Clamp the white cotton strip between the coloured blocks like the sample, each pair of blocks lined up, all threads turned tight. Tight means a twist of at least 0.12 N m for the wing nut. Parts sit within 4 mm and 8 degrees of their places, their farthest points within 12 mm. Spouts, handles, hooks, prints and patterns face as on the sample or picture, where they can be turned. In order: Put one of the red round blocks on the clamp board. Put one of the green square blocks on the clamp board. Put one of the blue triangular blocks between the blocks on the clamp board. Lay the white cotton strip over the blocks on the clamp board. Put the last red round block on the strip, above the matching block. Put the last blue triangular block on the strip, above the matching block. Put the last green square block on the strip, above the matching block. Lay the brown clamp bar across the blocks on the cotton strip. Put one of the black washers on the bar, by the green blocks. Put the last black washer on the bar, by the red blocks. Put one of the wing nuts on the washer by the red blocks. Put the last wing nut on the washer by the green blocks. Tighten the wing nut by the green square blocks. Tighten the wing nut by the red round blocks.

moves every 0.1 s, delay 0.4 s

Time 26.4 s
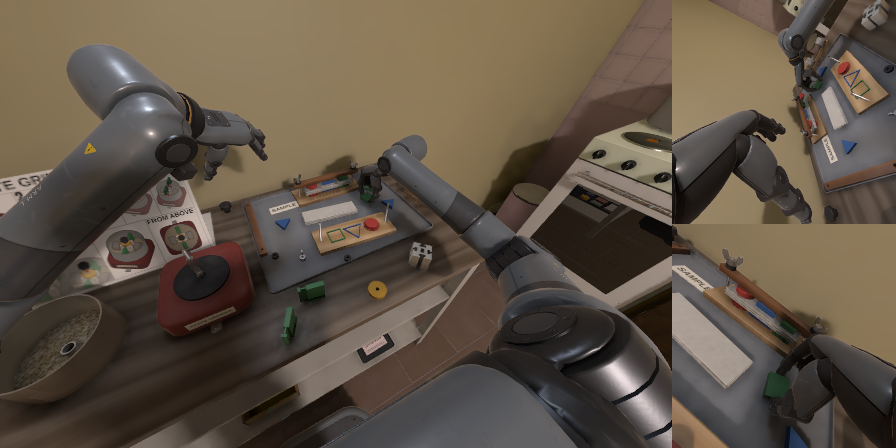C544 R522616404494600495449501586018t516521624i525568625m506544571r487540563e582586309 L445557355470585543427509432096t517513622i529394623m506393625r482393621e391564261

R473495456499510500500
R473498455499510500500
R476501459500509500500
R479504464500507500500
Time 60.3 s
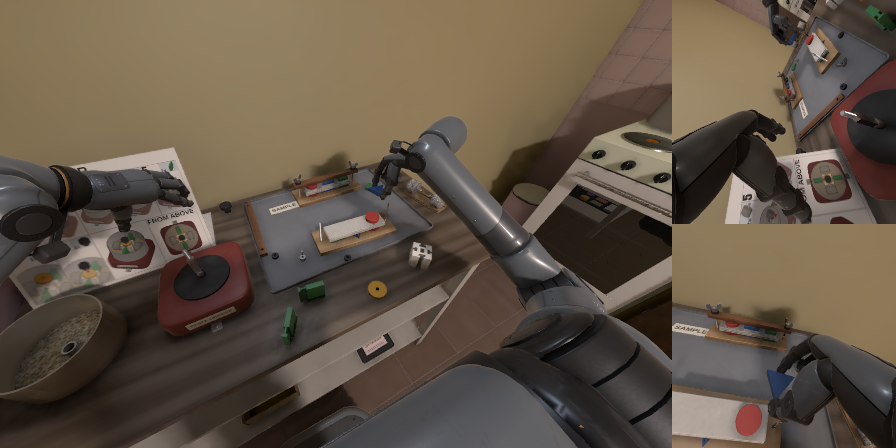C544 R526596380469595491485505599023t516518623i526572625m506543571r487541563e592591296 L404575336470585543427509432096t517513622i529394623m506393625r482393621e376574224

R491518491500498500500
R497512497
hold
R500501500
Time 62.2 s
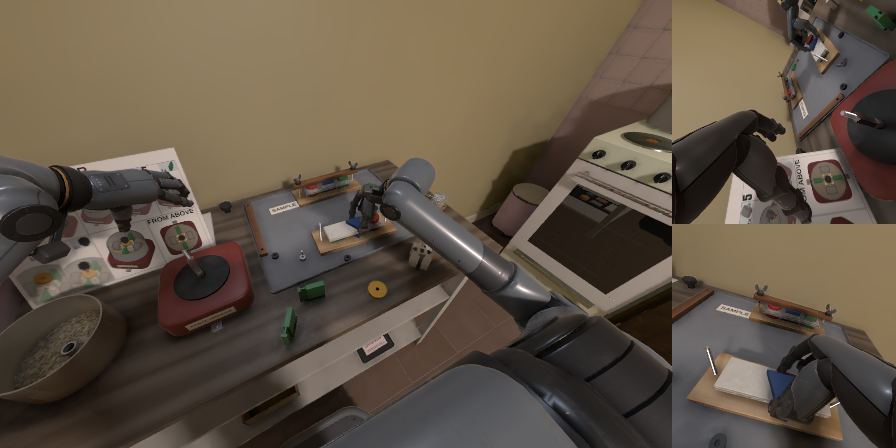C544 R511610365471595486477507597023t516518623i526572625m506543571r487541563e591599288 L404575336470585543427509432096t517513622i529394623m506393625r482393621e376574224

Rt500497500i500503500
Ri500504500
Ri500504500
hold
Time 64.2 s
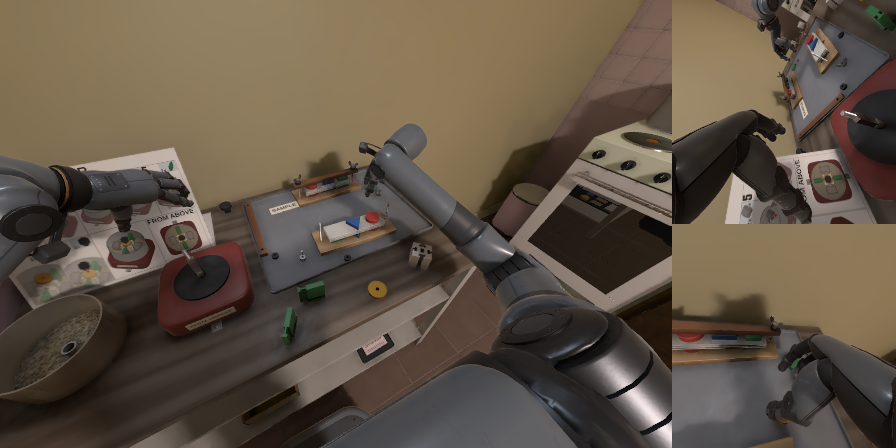C544 R522604400472596499517506598029t517515624i526578625m506543575r487540566e581591307 L404575336470585543427509432096t517513622i529394623m506393625r482393621e376574224

R504516512501505499500
R501512504
hold
hold
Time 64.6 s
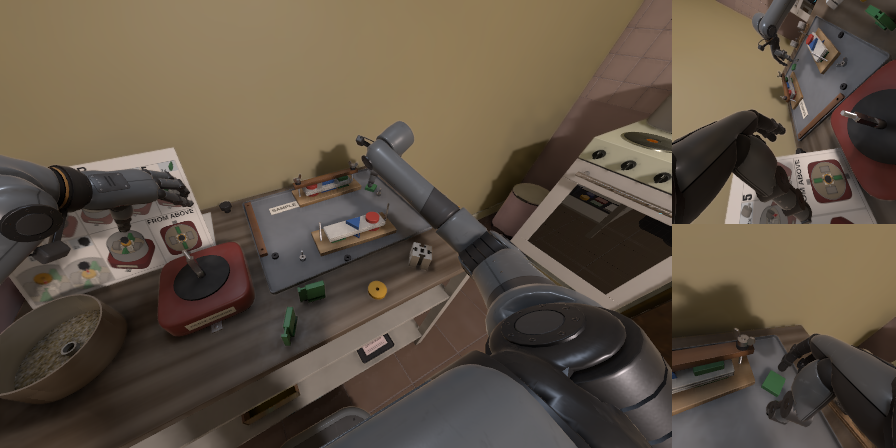C544 R528611420476597505538505592029t517515624i526578625m506543575r487540566e570588316 L404575336470585543427509432096t517513622i529394623m506393625r482393621e376574224

R500500499
hold
R501502500
R501506500
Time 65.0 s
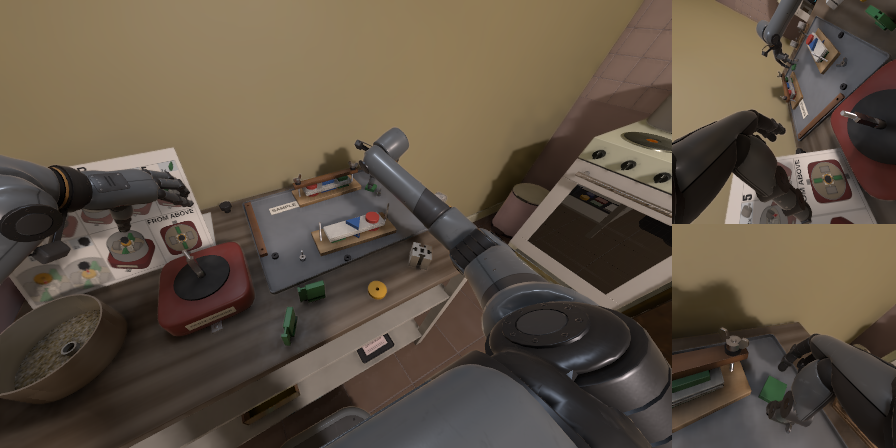C544 R529615423477597506542504590029t517515624i526578625m506543575r487540566e568588317 L404575336470585543427509432096t517513622i529394623m506393625r482393621e376574224

R500510500
R500511500
R500509500
R500505499
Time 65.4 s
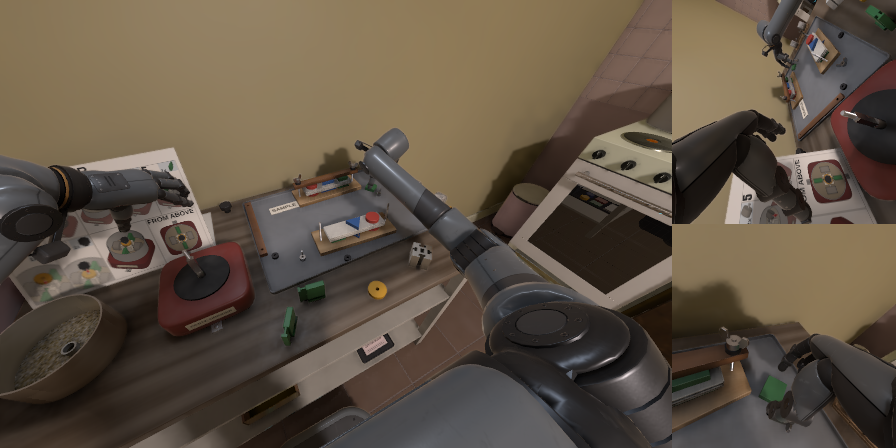C544 R529616423477597507542504590029t517515624i526578625m506543575r487540566e568588316 L404575336470585543427509432096t517513622i529394623m506393625r482393621e376574224

R500502499
hold
hold
R499500500t500505500i500495500
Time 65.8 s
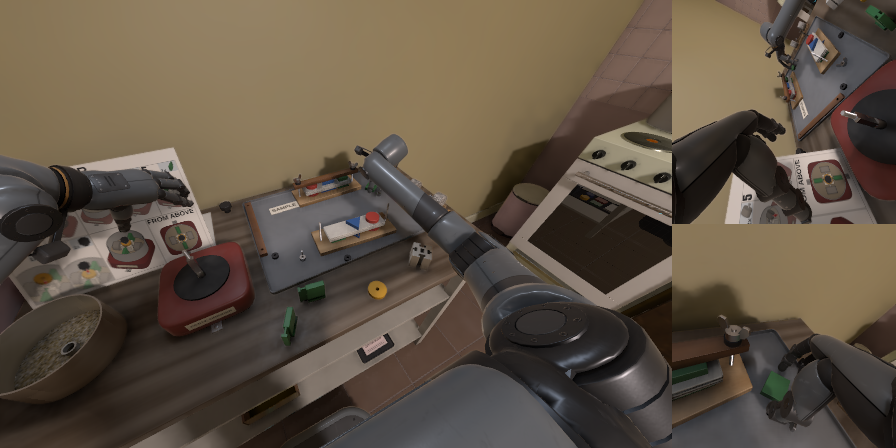C544 R530620423477597507542504590029t517515624i526578625m506543575r487540566e568590316 L404575336470585543427509432096t517513622i529394623m506393625r482393621e376574224

hold
Ri500495500
Rt500504500i500495500
Rt500504500i500495500
Ri500495500
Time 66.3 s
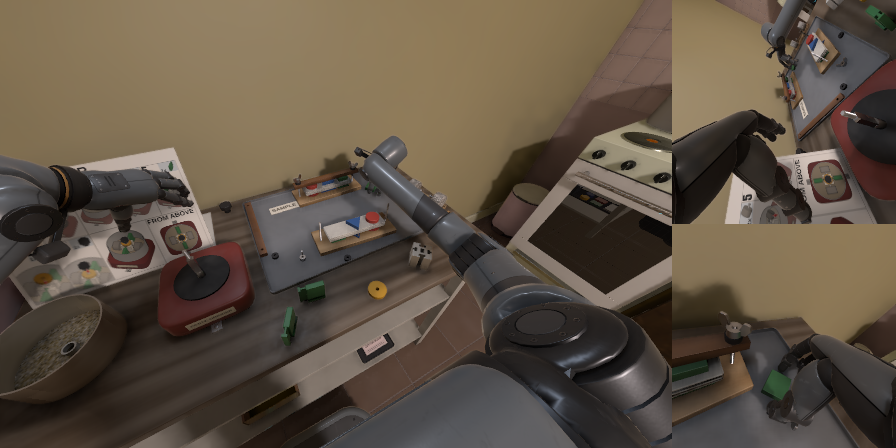C544 R529621423477597507542504590026t517517624i526576625m506543575r487540566e568590315 L404575336470585543427509432096t517513622i529394623m506393625r482393621e376574224

Rt500501500i500498500
Rt500505499i499495499m500500498r500500498
R499496499m500500497r500500497
R498490497500499500500t501507499i500493499m500500497
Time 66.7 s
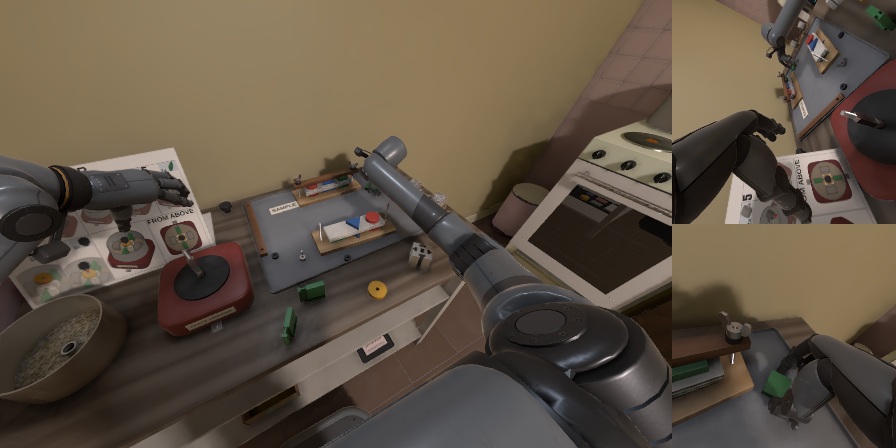C544 R529621423477597507542504590019t517521624i526571625m506543575r487540566e567590316 L404575336470585543427509432096t517513622i529394623m506393625r482393621e376574224

R495484490501496500500m500500497r500500497e510497498
R489482478500491500500m500500497r500500497
R484481468500487500500m500500497
R480482462500485500500m500500497r500501497
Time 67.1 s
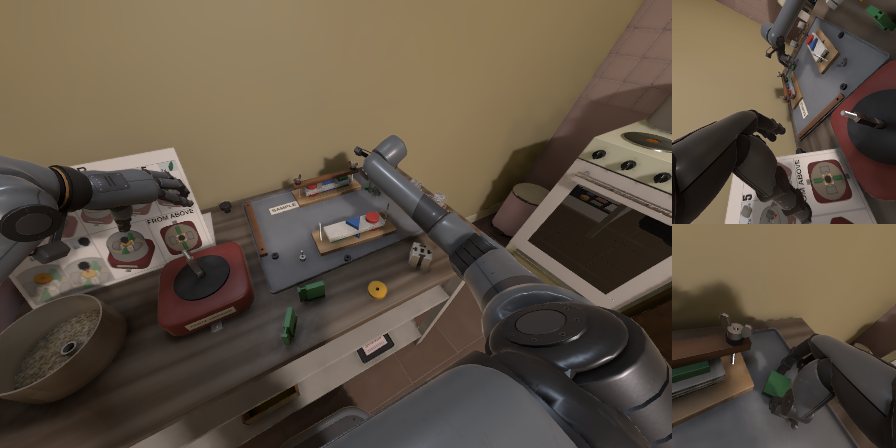C544 R529619423477597507542504591018t516522623i526570625m506543572r487540564e568590315 L404575336470585543427509432096t517513622i529394623m506393625r482393621e376574224

R478483458499484500500
R477485457499483500500
R478487457499482500500m500501498r500501499
R478488456499482500500e514501489
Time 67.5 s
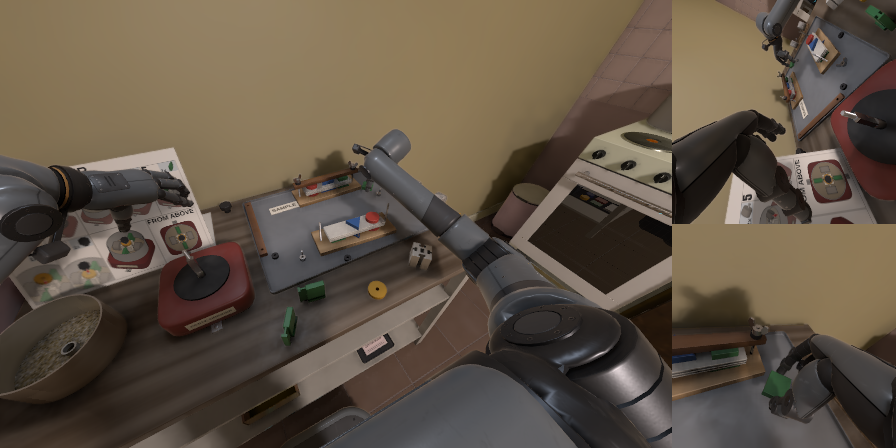C544 R524612412477597504529503596018t516522624i526569625m506543569r487540561e573590313 L404575336470585543427509432096t517513622i529394623m506393625r482393621e376574224

R477489456499483501500e513501490
R476491456499483501500
R476494456499482500500
R476496456499482500500
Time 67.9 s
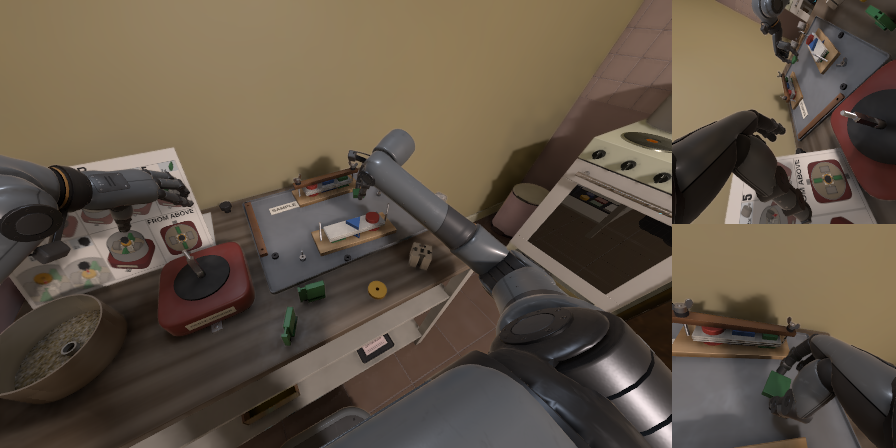C544 R514605393477597498503503600018t516522624i526569625m506544566r487542559e580592307 L404575336470585543427509432096t517513622i529394623m506393625r482393621e376574224

R478502460499484500500
R482511467499487500500
R489516479500491500500
R495516491
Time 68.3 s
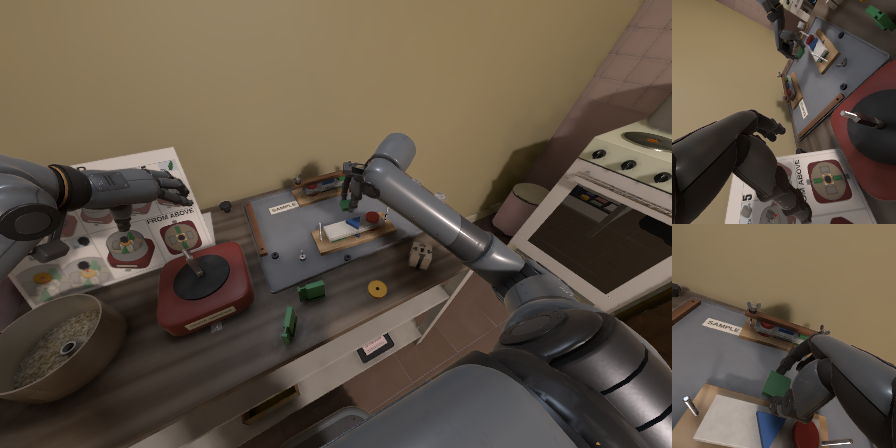C544 R504602373478597491477504597019t516522624i526569625m506544566r487542559e585593302 L404575336470585543427509432096t517513622i529394623m506393625r482393621e376574224

R499511498
R500505500499500501500
hold
hold
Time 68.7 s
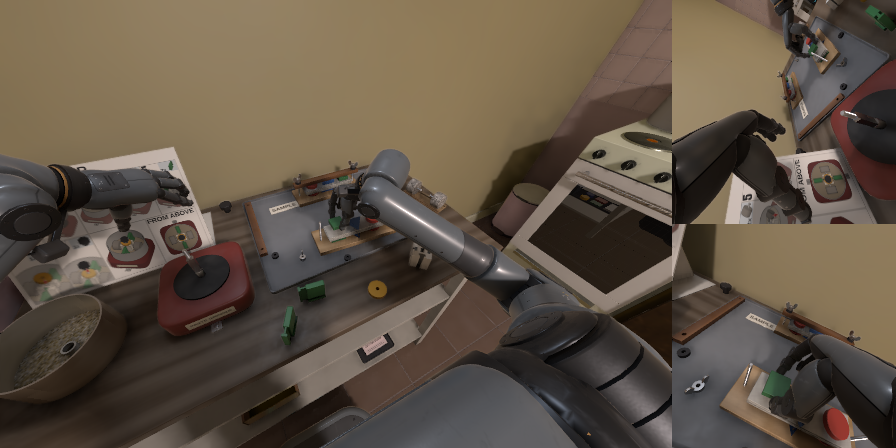C544 R497606361480597488461504592019t516522624i526569625m506544566r487542559e586595298 L404575336470585543427509432096t517513622i529394623m506393625r482393621e376574224

R500501500500503502500
R500502501501505503500
R500502500501504502500
R500503500
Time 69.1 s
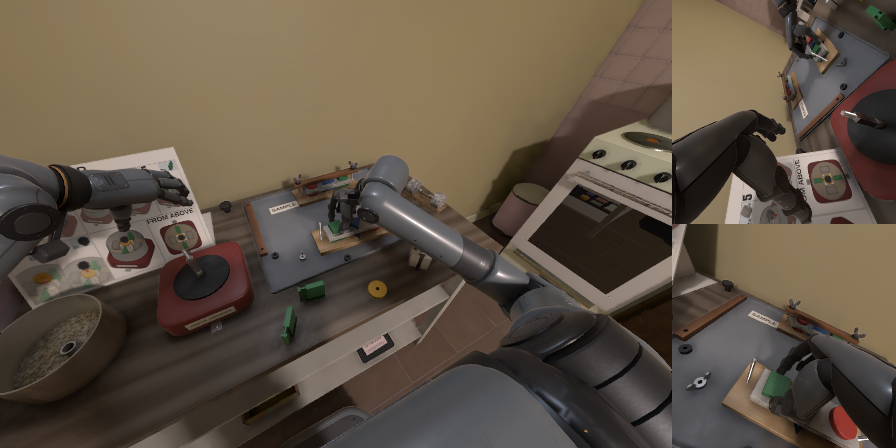C544 R497609360479597487461504592019t516522624i526569625m506544566r487542559e587596297 L404575336470585543427509432096t517513622i529394623m506393625r482393621e376574224

R500503500
R500502500
hold
hold
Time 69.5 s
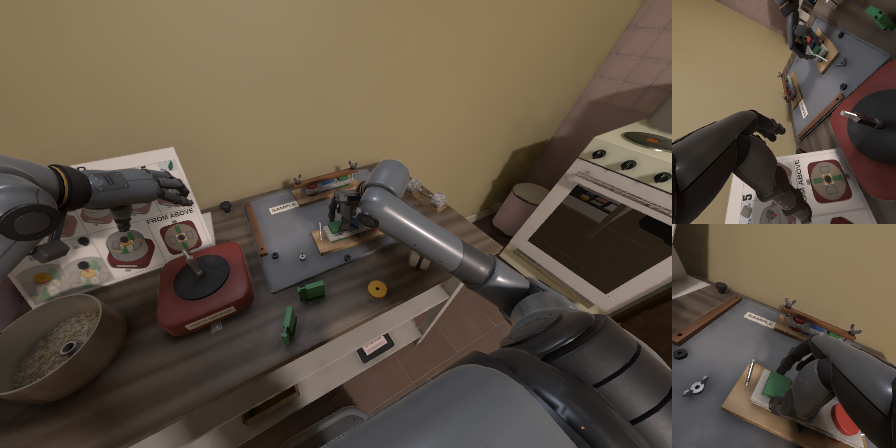C544 R497609361476596489466502594019t516522624i526569625m506544566r487542559e587598295 L404575336470585543427509432096t517513622i529394623m506393625r482393621e376574224

Rt501503500i499497499
Rt500499500i500499500
Ri500501500
Rt500498500i500502500
Rt500498500i500502500
Rt500497500i500503500
Rt500497500i500505500m500499503r500499503
Rt500498500m500500506r500499505
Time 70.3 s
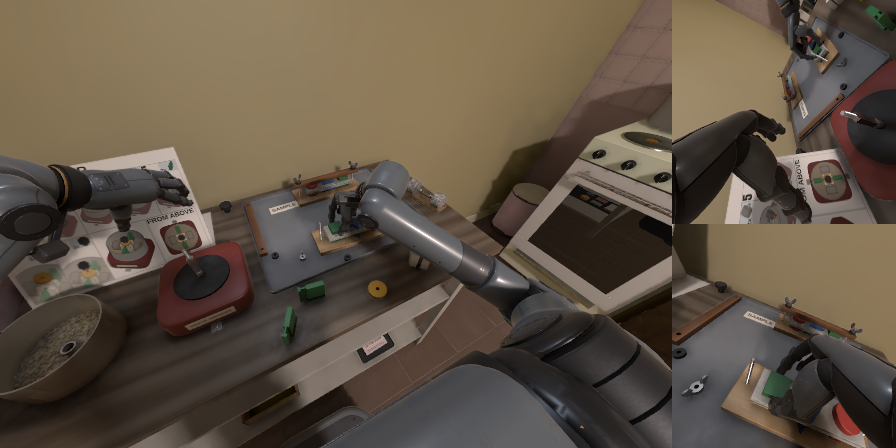C544 R497610361476596489466502594021t516520624i526571626m506544566r487542559e587598295 L404575336470585543427509432096t517513622i529394623m506393625r482393621e376574224

Ri500502500m500500506r500499505
Rm500500505r500499505
R500495500m500500504
R500487500
R498476500500499500500r500500501
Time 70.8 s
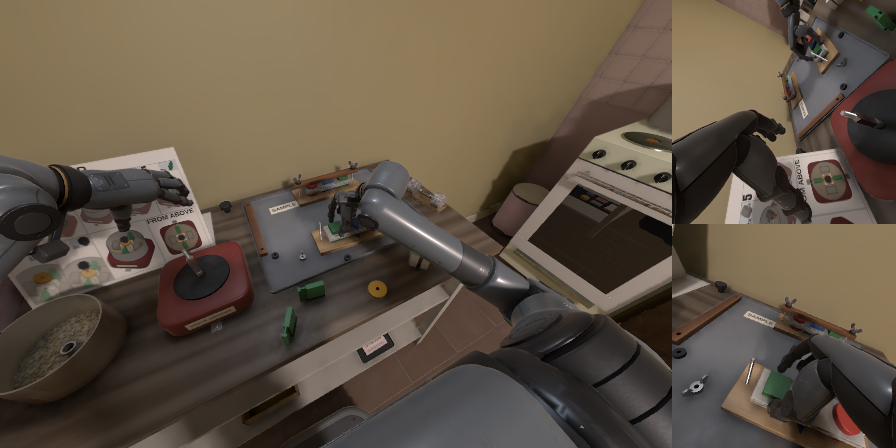C544 R497610361476596489466502594026t516517624i526576626m506544570r487541562e587598295 L404575336470585543427509432096t517513622i529394623m506393625r482393621e376574224

R496464500501498499500
R490464502502494497500
R482474504503488495500
R477485504503484493500
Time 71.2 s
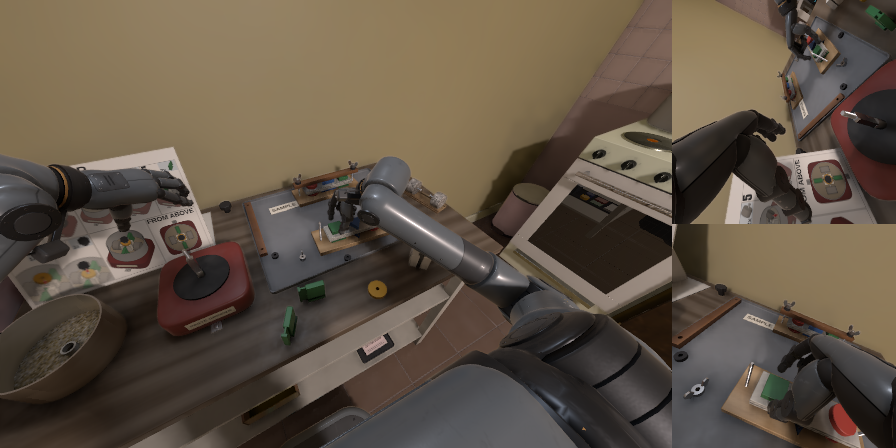C544 R497606361476596489466502594026t516517624i526576626m506544575r487540566e587597296 L404575336470585543427509432096t517513622i529394623m506393625r482393621e376574224

R476493504504483493500
R476498504505483494500
R476500504505483494500
R476501504506483495500
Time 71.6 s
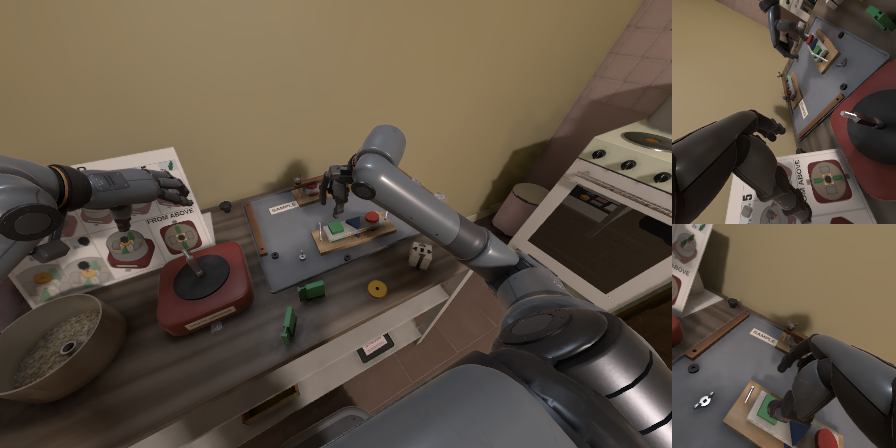C544 R491593362483598490454501589027t516517624i526576626m506544575r487540567e582592306 L404575336470585543427509432096t517513622i529394623m506393625r482393621e376574224

R476503504506483495500
R476504503506483495500
R476505503507483496500
R477506503507483497500
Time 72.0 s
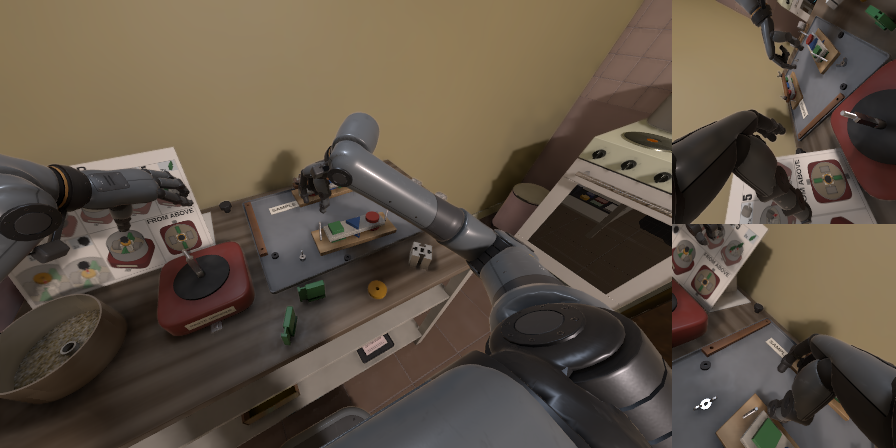C544 R481592364495600494432501574027t516517624i526576626m506544575r487540567e574586315 L404575336470585543427509432096t517513622i529394623m506393625r482393621e376574224

R477506503507483497500
R477506503508483498500
R477507503508483498500
R478508503508483498500
